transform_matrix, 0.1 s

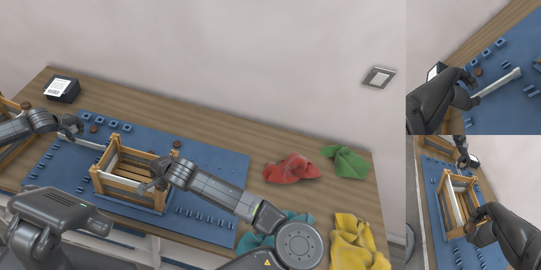R 389 -88 210, 0 -1 -100, 72 70 -1, 28, tips 15 24 124, 24 67 126, 6 67 125, -11 42 56, -22 41 51. L 558 330 78, 0 0 -100, -100 1 0, 22, tips 15 -28 125, 24 -65 125, 7 -65 125, -10 -40 66, -22 -39 59. Base. Camera -29 -242 1003, 64 7 -77, 24 -96 11
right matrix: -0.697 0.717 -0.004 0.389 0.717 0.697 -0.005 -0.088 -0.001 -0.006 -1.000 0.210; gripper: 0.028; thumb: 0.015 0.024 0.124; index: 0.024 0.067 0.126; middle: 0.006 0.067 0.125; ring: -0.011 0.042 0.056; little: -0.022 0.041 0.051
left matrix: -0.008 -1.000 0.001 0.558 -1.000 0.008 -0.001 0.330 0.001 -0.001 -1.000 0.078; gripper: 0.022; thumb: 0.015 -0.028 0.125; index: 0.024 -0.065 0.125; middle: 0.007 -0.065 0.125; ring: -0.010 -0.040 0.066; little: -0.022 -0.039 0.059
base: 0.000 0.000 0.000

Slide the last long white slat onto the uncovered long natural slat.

right matrix: -0.697 0.717 -0.012 0.389 0.717 0.697 0.004 -0.088 0.011 -0.006 -1.000 0.210; gripper: 0.014; thumb: 0.016 0.035 0.122; index: 0.023 0.061 0.123; middle: 0.006 0.062 0.123; little: -0.021 0.041 0.052
left matrix: -0.008 -1.000 0.002 0.558 -1.000 0.008 -0.001 0.330 0.001 -0.002 -1.000 0.070; gripper: 0.015; thumb: 0.015 -0.034 0.125; index: 0.024 -0.060 0.125; middle: 0.007 -0.060 0.125; ring: -0.010 -0.041 0.066
